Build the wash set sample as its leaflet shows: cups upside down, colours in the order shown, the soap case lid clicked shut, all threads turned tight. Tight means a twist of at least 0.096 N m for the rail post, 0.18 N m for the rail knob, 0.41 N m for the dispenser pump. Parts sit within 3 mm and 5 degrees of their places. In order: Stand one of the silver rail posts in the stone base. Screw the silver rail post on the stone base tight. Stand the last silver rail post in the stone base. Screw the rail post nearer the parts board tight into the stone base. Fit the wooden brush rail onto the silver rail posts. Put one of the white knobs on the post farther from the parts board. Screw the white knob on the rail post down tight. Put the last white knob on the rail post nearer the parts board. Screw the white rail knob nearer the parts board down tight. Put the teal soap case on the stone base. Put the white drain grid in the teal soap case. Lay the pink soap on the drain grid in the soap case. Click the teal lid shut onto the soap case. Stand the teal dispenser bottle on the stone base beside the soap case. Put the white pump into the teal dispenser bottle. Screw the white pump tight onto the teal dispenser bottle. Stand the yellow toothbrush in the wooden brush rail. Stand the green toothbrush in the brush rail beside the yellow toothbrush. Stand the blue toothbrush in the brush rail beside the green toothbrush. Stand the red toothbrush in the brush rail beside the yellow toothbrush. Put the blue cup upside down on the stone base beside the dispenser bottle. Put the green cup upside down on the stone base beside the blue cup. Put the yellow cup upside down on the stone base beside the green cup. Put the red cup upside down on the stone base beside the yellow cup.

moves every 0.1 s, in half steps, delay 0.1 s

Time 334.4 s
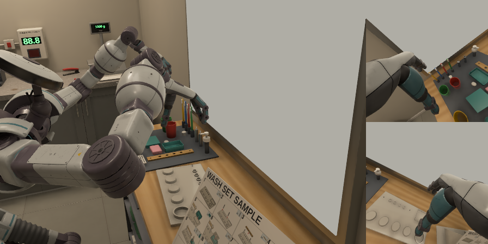C521 R491614542500600500598500520119t521486652i530630654m506630655e452598428 L453611702499600501402500481119t521514652i530370654m506370654e341629713

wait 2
R500502500 L500502500
Re499494497 Le491490500
Le487482500
Re496488496 L500500500e479476501
R500504500e496486496 Le478476500
Re494482495 Le473468500
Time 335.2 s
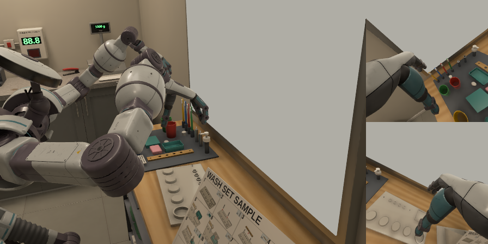C521 R491614542500600500598500520119t521486652i530630654m506630655e452596427 L453612702499600501402499481119t521514652i530370654m506370654e339626713

Re494482495 Le471466499
R498504499e495482493 L500502500e473464500
Re493478492 Le469460500
Re493478492 Le469456500
Re492476494 Le471456499
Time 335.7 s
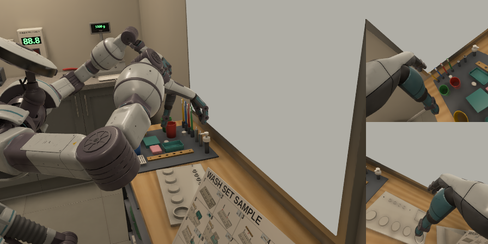C521 R491614542500600500598500520119t521486652i530630654m506630655e450591426 L453612702499600501402499481119t521514652i530370654m506370654e332616713

Re492476494 Le471454499
Re494476495 Le471454499
Re494478495 L502500501e474454498
Re494474495 Le476450499
Re494476495 Le479456498
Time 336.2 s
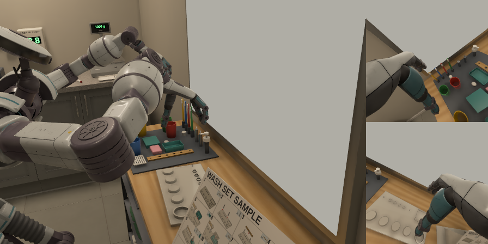C521 R491614542500600500598500520119t521486652i530630654m506630655e448584424 L453612702499600500402499481119t521514652i530370654m506370654e325604713

Re494476495 Le479456498
Re493476496 Le480456499
R500500500e493478496 Le485462499
Re495482497 Le487470498
R498498499e495484497 L499498502e489474499
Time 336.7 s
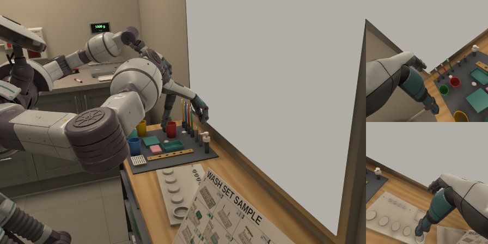C521 R491614542500600500598500520119t521486652i530630654m506630655e447578423 L453612702499600500402499481119t521514652i530370654m506370654e320593713

R498498499e496488498 L500498500e494480499
Re496490498 L500496500e496486500
Le498492499
hold
hold
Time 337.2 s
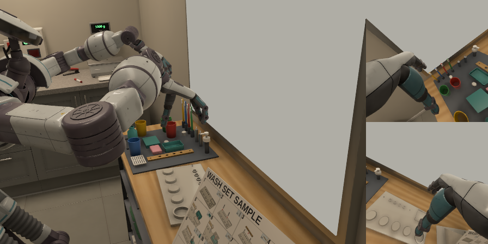C521 R491614542500600500598500520119t521486652i530630654m506630655e446574423 L453611702499600500402499481119t521514652i530370654m506370654e319588712

hold
hold
hold
Li498500500m500512500
Li495500500m500541491
Li493500499m501566465
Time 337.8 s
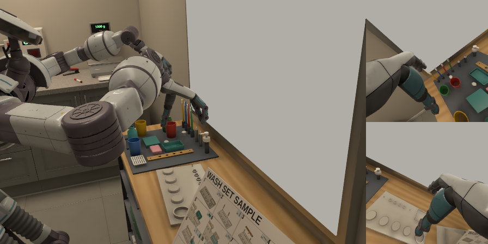C521 R491614542500600500598500520119t521486652i530630654m506630655e446574423 L453612702499600500402499481119t521514652i529370654m506373655e319588712

Li494500499m502557445
Lm501531456
Lm501509474
Lm501502490
hold
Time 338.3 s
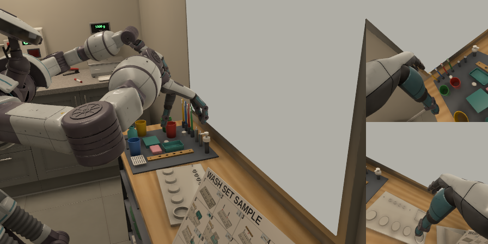C521 R491614542500600500598500520119t521486652i530630654m506630655e446574423 L453611702499600500402499481086t522514652i522371653m508445598e319588712

hold
hold
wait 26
R496498482502496496500 L514510489500506500500t500499500i500505501
R490496462504492493500 L530520477500514500500t500496501i500511502
R486494439505486489500 L547530461502524501500t500493502i500513502
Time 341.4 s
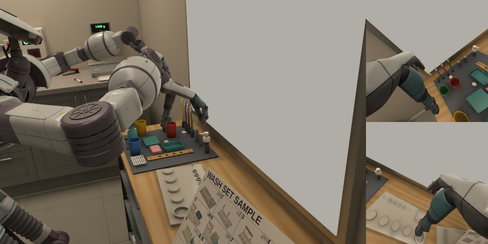C521 R491614541501600500598498521119t521486652i530630654m506630655e444574421 L454612702500600500402500483084t522514652i522372653m508445593e320589712

R482492421509482487500 L561536450502530501500t500491501i500513501
R477490408510480485500 L572546442500536500500t500489500i500511500
R474490400511478483500e373514384 L575548439500538500500t500489500i500511500
R475490398511478483500 L575548439501538498500t500490500i500510500e587554479
R474490397511478483500 L574548441501538498500t500490500i500511500e587548474
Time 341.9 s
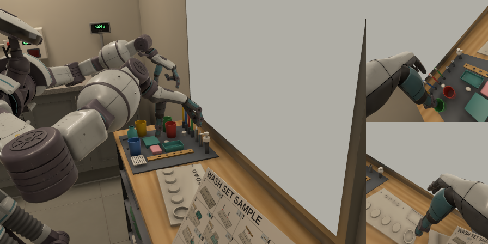C521 R486611519514599508592484536119t521486652i530630654m506630655e421579395 L470623689499600500401499512060t522499653i522392655m508445593e340605710

R474490395511476483500 L576548442500538500500t500490500i500511500e590546469
R476490396511476483500 L575552439500538500500t500490500i500511500
R476490396511476483500 L574554441500536500500t500490500i501511500
R475492398511478483500 L571560444500536500500t500490500i501510500
R479492409512480486500 L559566454500532500500t499490500i500505500
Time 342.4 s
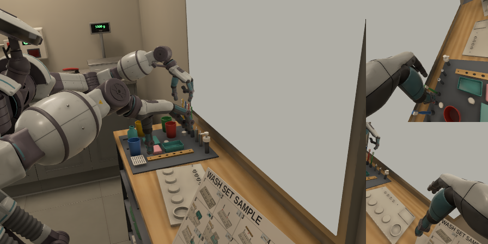C521 R480608492528594521577465553119t521486652i530630654m506630655e379581374 L491637673500600500411500546036t522484653i522409655m508445593e364618701

R483494422510482489500 L545570464501526498500t500490500i500503500
R489496443507488490500 L529562479501518498500t500490500i500502500
R494496463505492494500 L517552488500510500500t501490498i502513497m500500498
R498496481 L510546494500506500500t500500499i500501500m500500499
L506546496500504500500t499500500
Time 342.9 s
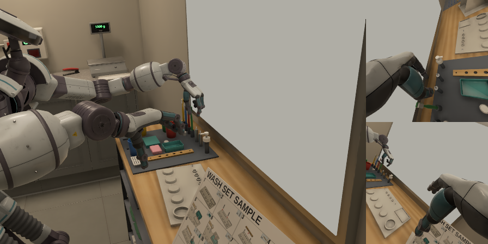C521 R476606474535588532565453560119t521486652i530630654m506630655e353580369 L502653664500600500423500564016t522469653i523419654m508445593e377626692

L505544498t500489498i501508498m500500499
R499502502500500500500 L504536497501502498500t502471492i504526491m500500496
L501520498t500501501i499496501m500500501
hold
L499500502
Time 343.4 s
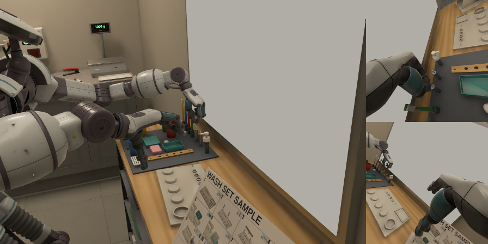C521 R476607473534588532564453560119t521486652i530630654m506630655e352580369 L503663663500600500425500566000t522453649i525433650m508445590e377630690

hold
L500500500
hold
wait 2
E502507
E505525
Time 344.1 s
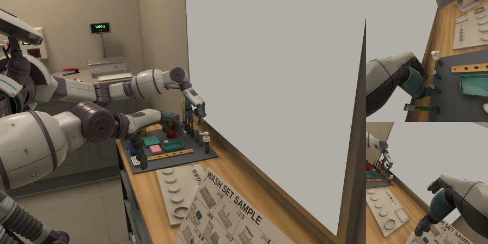C521 R475606473534588532564453560119t521486652i530630654m506630655e352580369 L503663663501600501425500566016t521467653i523417655m508445593e377630690

E509543
E510546
E507532
hold
hold
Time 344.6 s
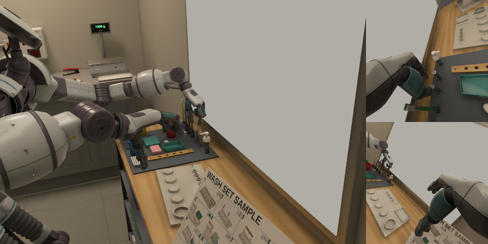C521 R475607473534588532564453560119t521486652i530630654m506630655e352580369 L503663663501600501425500566016t521467653i523417655m508445593e377630690

hold
hold
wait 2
L502516501499500502500
L503534502
L503548502e498512495
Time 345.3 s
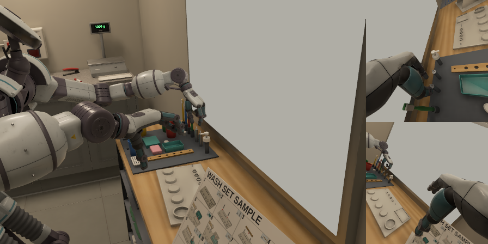C521 R475606473534588532564453560119t521486652i530630654m506630655e352580369 L503666664500600500425500566016t521467653i523417655m508445593e377630690

Re502508501 L502550501500502500500e496512495
L500544500e496512495
L498532499
L500514500
hold
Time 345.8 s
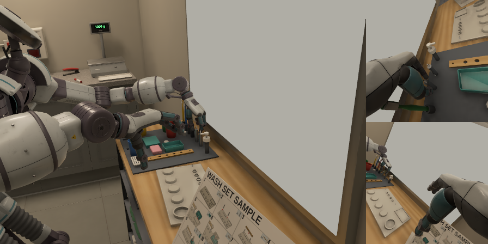C521 R475606473534588532564453560119t521486652i530630654m506630655e353581369 L503676664500600500426500567016t521467653i523417655m508445593e377633689

hold
Lt500497500i500503500
Lt500494500i501506500
Lt500494500i501506500
Lt500494500i501506500
Lt500495500i501506500
Lt500495500i500506500
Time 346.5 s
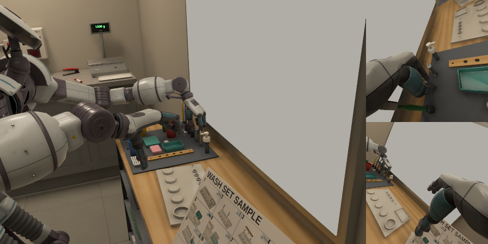C521 R475606473534588532564453560119t521486652i530630654m506630655e353581369 L503676664500600500426500567006t521461654i524423655m508445593e376634688

Lt500497499i500503499
L500502500t501492497i501508497m500500497
Lt501487495i502512495m500501496
Lt501486495i502514495
L500498500t501486496m500500496
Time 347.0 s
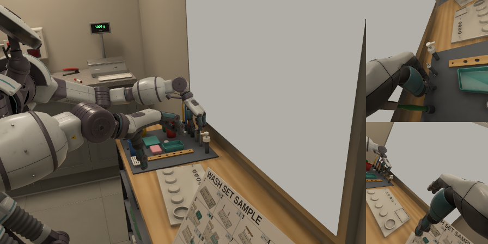C521 R475607473534588532564453560119t521486652i530630654m506630655e353581369 L503677664500600500426500567003t521459653i524426655m509445590e376634688

L500488500t502486496m500500496
L500476500m500500496
L501462498m500500496
L500446496
L500424488i502513496m500500496
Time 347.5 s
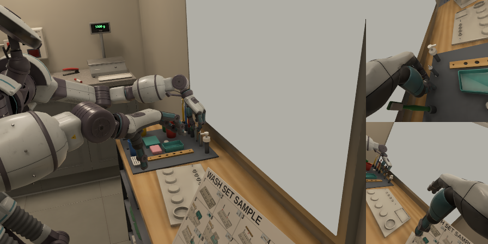C521 R475606473534588532564453560119t521486652i530630654m506630655e353581369 L504672664500600500426500567002t521459653i524426655m509446584e377632689

L500408479
L501400466m500499497
R501500498 L500402454499502502500
L502414435e530472496
L505430418500502500500e530478492
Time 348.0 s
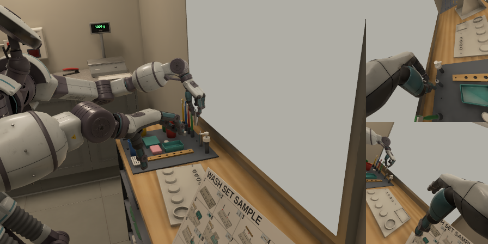C521 R475606473534588532564453560119t521486652i530630654m506630655e353581369 L504648656500600500426500567003t521458653i524426655m509445580e381625690

L504452403500504500500e532492484
L503470396e534502476
R500500500 L503488392e533508473
L502496389497502501500
L502502389497504501500
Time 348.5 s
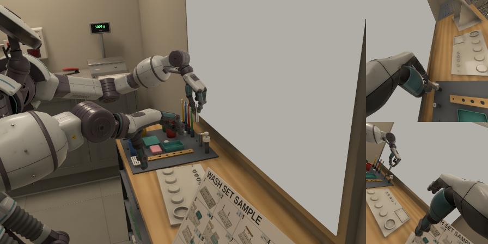C521 R476606473534588532564453560119t521486652i530630654m506630655e353581369 L504636630500600500427500569003t521458653i524426655m509445580e390623685

L504498390500504500500
L504498390500504500500
L503498387
L502500389498502499500
L502500389e543504455
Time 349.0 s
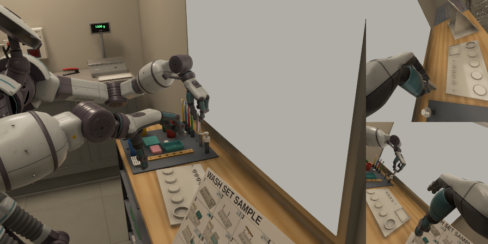C521 R476606473534588532564453560119t521486652i530630654m506630655e353581369 L505636600499600500429500571003t521458653i524426655m509445580e402626674

L502500389499504497500
L502500389
L502506389500502500500
L503516392500502500500
L503536401500504500500
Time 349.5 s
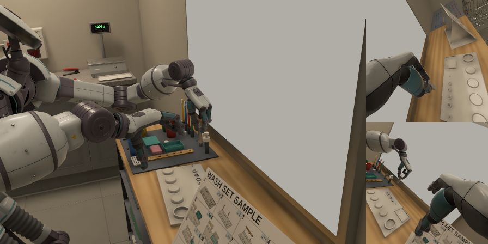C521 R476606473534588532564453560119t521486652i530630654m506630655e353581369 L506637570500600499431500572003t521458653i524426655m509445580e414628659

L502556410
L502578428498502499500
L501590445
L501592466e487540482
L502582480
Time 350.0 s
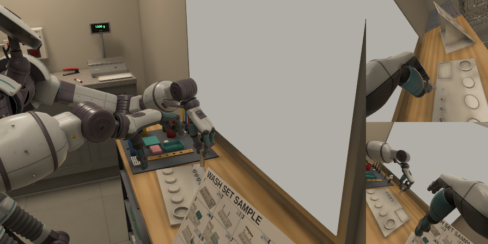C521 R476606473534588532565453560119t521486652i530630654m506630655e353581369 L506654547499600499433500574003t521458653i524426655m509445580e419636646

L500564491
L499544497
L500522500
hold
hold
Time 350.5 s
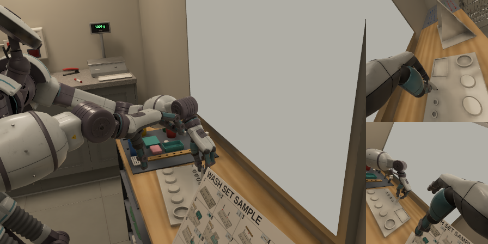C521 R476606473534588532564453560119t521486652i530630654m506630655e353581369 L506669544500600499433501574003t521458653i524426655m509445580e416643644

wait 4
L500502500
L499506502501502498500
L497510501499502497500
L497510501
L500510500498500499500t503487497m500500499
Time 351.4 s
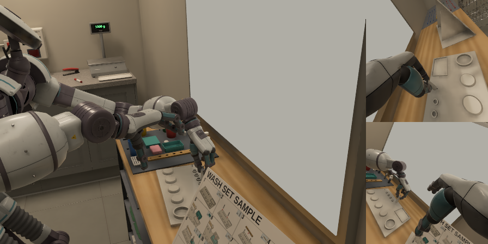C521 R476606473534588532564453560119t521486652i530630654m506630655e353581369 L506670544501600499434501575003t521458653i524426655m509445580e415644644

L500510500
L500512500498500499500
L500512500
L500510500
L500510500
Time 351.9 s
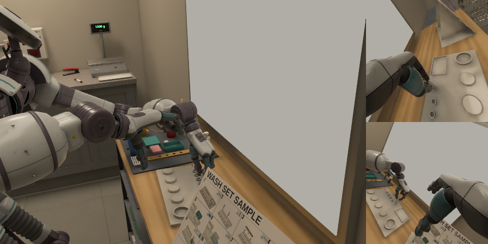C521 R476606473534588532564453560119t521486652i530630654m506630655e353581369 L506673544501600497434503575003t522458653i524426655m509445579e413646644

L500508500
hold
L500500500
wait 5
Lt502489497i502511497m500500501
Lt500502500i500498500m500500502
Lt500505500i500495500m500500503
Lm500500504
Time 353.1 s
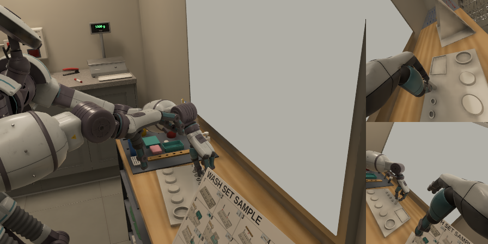C521 R476606473534588532564453560119t521486652i530630654m506630655e353581369 L506674545501600497434503575004t522459653i524425655m509445580e413646644

Lt501503500
Li499499500m500500503
Lt501500500
Lt501495499i500505499m500500502
Lt502488498i502512498
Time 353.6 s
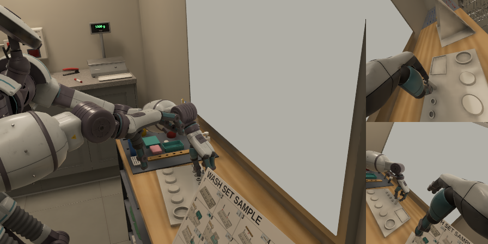C521 R476606473534588532564453560119t521486652i530630654m506630655e353581369 L506674544501600497434503575010t522463653i523421655m509445585e413646644

Lt502482496i503518496
Lt498484496i503517496m500500501
Lt497484496
Lt497484495i503517494
Lt498482495i503517494m500500501
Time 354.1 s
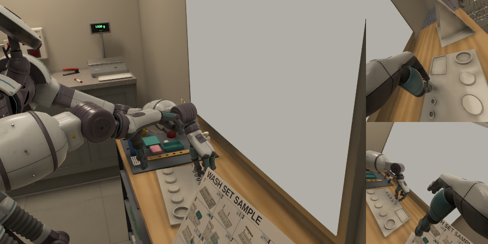C521 R476606473534588532564453560119t521486652i530630654m506630655e353581369 L506674544502600497434503575002t521458653i525426655m509445586e413646644

Li504517494
Lt499480495i504517494
Lt500480496i503518494
Lt501480496i501518494
Li500518494
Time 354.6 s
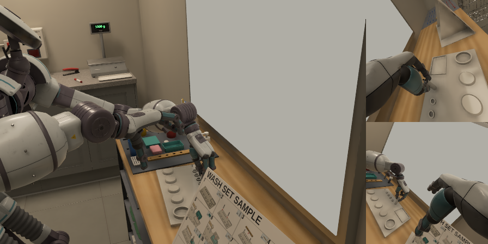C521 R475606473534588532564453560119t521486652i530630654m506630655e353581369 L506674544501600497434503575000t514455653i531428655m509445587e413646644

Lt496496500i504503500
Lt495499500i505500500
Lt495501500i505498500
Lt499503500i501496500
Lt505507500i495493500
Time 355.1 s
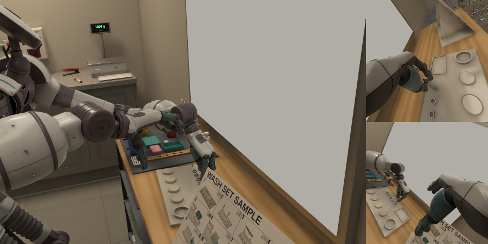C521 R476606473534588532564453560119t521486652i530630654m506630655e353581369 L506674545501600497434503575000t506454653i538430655m509445587e413646644

Lt512508500i488492500
Lt515507500i487494500
Lt511502499i491499499
Lt506493498i497508498
Lt502484496i501515497
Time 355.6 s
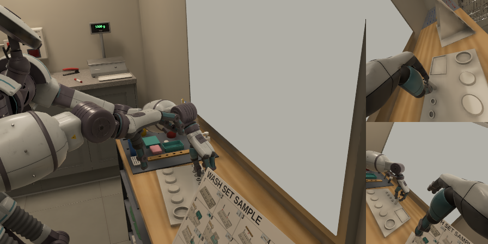C521 R476606473534588532564453560119t521486652i530630654m506630655e353581369 L506674544501600497434503575007t522461653i524422654m509445587e413646644

Lt502482496i503517496
Lt498484496i503517496
Li503517495
Lt497483495i503517494
Lt498482495i504517494
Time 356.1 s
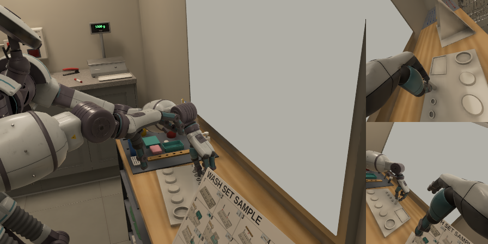C521 R476606473534588532564453560119t521486652i530630654m506630655e353581369 L506674544502600497434503575002t521458653i525426655m509445587e413646644

Lt498481495i504517494
Lt499480495i504517494
Lt501480496i503518495
Lt502480496
Li499517494
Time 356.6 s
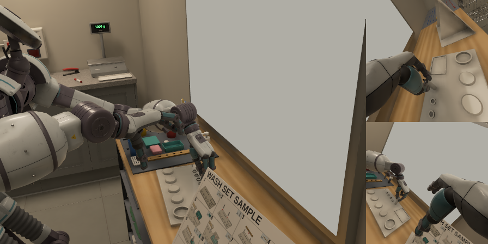C521 R475606473534588532564453560119t521486652i530630654m506630655e353581369 L506674544501600497434503575000t512455653i533430655m509445587e413646644

Lt496498500i503500500
Lt495501500i505498500
Lt496502500i503496500
Lt502506500i498494500
Lt510508500i491492500
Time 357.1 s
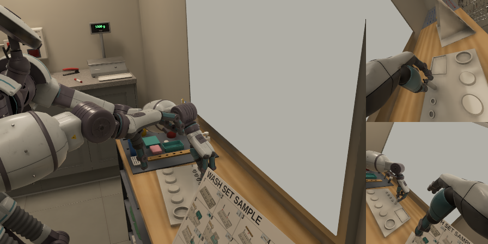C521 R476606473534588532564453560119t521486652i530630654m506630655e353581369 L506674545501600497434503575000t506454653i538429655m509445587e413646644

Lt515508500i487493500
Lt513504500i489496500
Lt507497499i494504499
Lt503487497i499513497
Lt502482496i502518496
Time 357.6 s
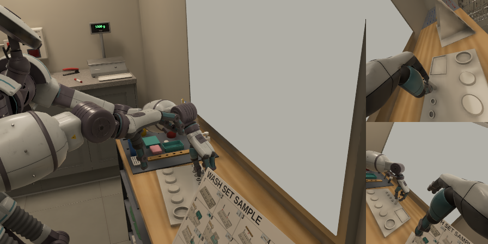C521 R476606473534588532564453560119t521486652i530630654m506630655e353581369 L506674544501600497434503575005t522460653i524424655m509445587e413646644

Lt498484495i503517495
Lt498484495
Lt498483495i504517494
Lt498482495
Lt498481495i504517494
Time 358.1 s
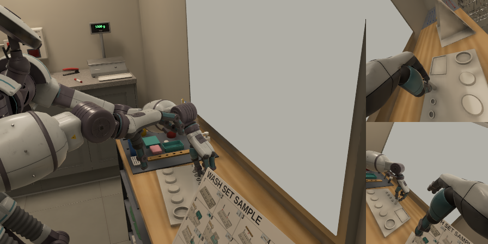C521 R476606473534588532564453560119t521486652i530630654m506630655e353581369 L506674544501600497434503575002t520458653i526426655m509445587e413646644

Lt500480495i504517494
Lt501480496i503518495
Lt502480496
Li499517494
Lt496497500i503502500
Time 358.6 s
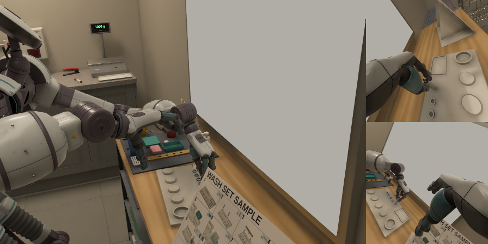C521 R475606473534588532564453560119t521486652i530630654m506630655e353581369 L506674544501600497434503575000t512454654i533430655m509445587e413646644

Lt495499500i505500500
Lt495501500i504498500
Lt500504499i500495499
Lt507507500i494492500
Lt513509500i488492500
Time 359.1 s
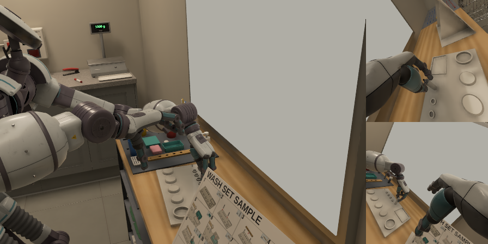C521 R476606473534588532564453560119t521486652i530630654m506630655e353581369 L506674545501600497434503575000t507455653i537428655m509445587e413646644

Lt514507500i487495500
Lt509500499i492501499
Lt505490498i498510498
Lt502483496i502516496
Lt498483496i503517496
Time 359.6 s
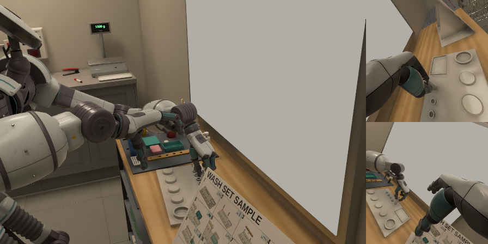C521 R476606473534588532564453560119t521486652i530630654m506630655e353581369 L506674545501600497434503575004t522459653i524425654m509445587e413646644

Li503517495
Lt498484495
Lt499483495i504517494
Lt499482495
Lt499481495i504518494
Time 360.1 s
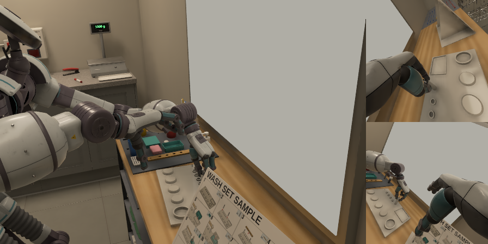C521 R476606473534588532564453560119t521486652i530630654m506630655e353581369 L506674544501600497434503575002t519458653i526426655m509445587e413646644

Lt500480496i503518495
Lt502480496
Li500517494
Lt497496500i503503500
Lt495498500i504501500
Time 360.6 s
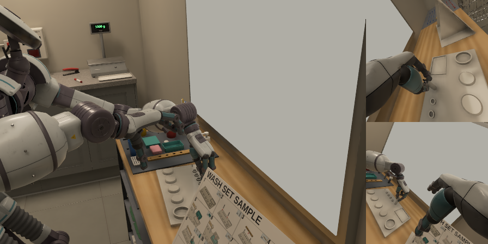C521 R475606473534588532564453560119t521486652i530630654m506630655e353581369 L506674544501600497434503575000t511454653i534430655m509445587e413646644

Lt494500500i505499500
Lt498502499i502497499
L500502500t504506500i496493500
Lt511509500i490492500
Lt515508500i487493500
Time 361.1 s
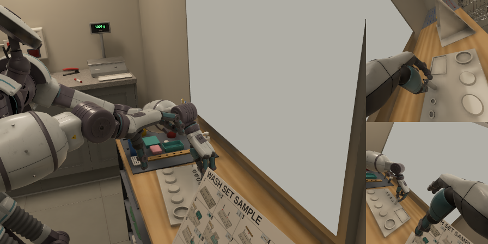C521 R476606473534588532564453560119t521486652i530630654m506630655e353581369 L506674545501600497434503575001t509457653i535426655m509445587e413646644

Lt512503499i490498499
Lt507494498i496506498
Lt503486497i501514497
Lt502482496i503518496
Lt498484496
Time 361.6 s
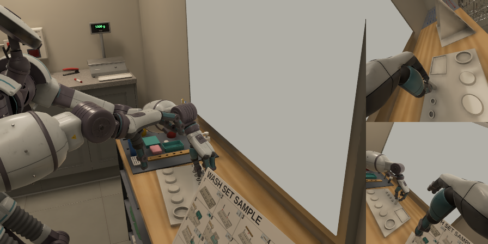C521 R476606473534588532564453560119t521486652i530630654m506630655e353581369 L506674545501600497434503575003t523458653i524425654m509445587e413646644

Li502517495
Lt497483495i503517494
Lt498482495i504517494
Lt498481495i505517494
Lt499480496i504518495
